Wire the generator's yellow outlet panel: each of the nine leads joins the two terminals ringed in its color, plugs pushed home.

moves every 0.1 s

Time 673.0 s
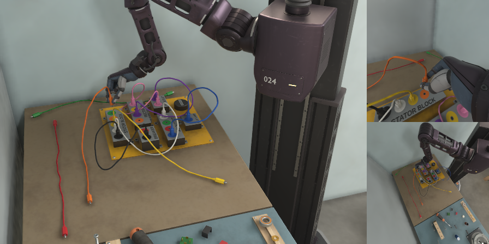C533 R440683567469577445413500549001t514529605i513548606m505538552r492536547l482535542e467585571

R503507499498500502500t500513495
hold
hold
hold
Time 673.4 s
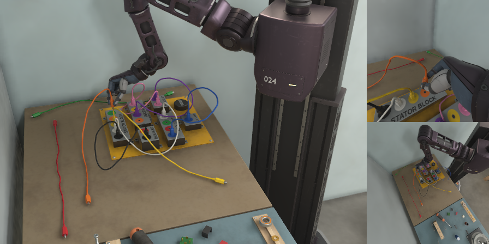C533 R440684567469577444413500549001t513529604i513548606m505538552r492536547l482535542e466589572

hold
hold
R500504499502500501500t502515495i503484494
R500509498505501503500t502517494i503482493
R500515498508501505500
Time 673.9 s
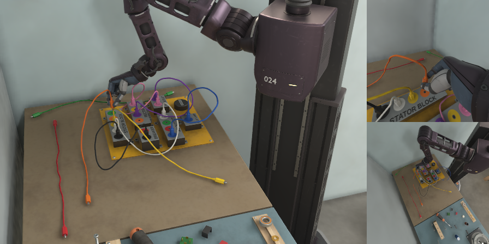C533 R440686567467577446413497549001t513529604i514548606m505538552r492536547l482535542e465590572

R500518498509501505500i503481493
R500517498507500504500
R500513499504500502500
R501509499
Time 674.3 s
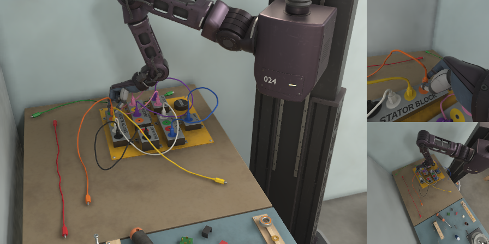C533 R440692566463580453413488549001t512529604i513548606m505538552r492536547l482535542e463598575

R501507499
R501505499
R501505499t502519492i504480491
Rt502523490i504477489
